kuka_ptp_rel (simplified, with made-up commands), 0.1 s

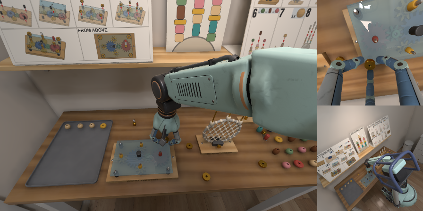R joints -24 4 105 -7 59 -20, 416 163 59, 1 0 -100, 68 73 0, 34, tips 0 -25 146, 22 12 147, -22 13 147. Torso joints 28. Base. Head -3 42. Camera 105 206 518, 74 -4 -67, -5 -100 0

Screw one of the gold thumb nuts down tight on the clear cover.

PTP_REL {A1 -0.08, A2 0.16, A3 -0.22, A4 -0.14, A5 0.33, A6 -12.50}
GRIP(34.1)
